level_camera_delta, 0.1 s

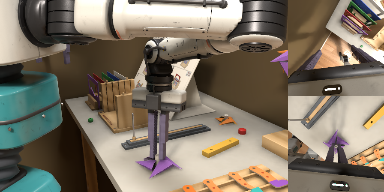R 19 380 724, -6 99 -13, 91 0 -42, 13. L -364 213 1202, 0 100 0, 91 0 -42, 128. Base. Camera 416, -1 30 95, 100 4 0

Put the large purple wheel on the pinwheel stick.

R500495501500500500496 B500500500
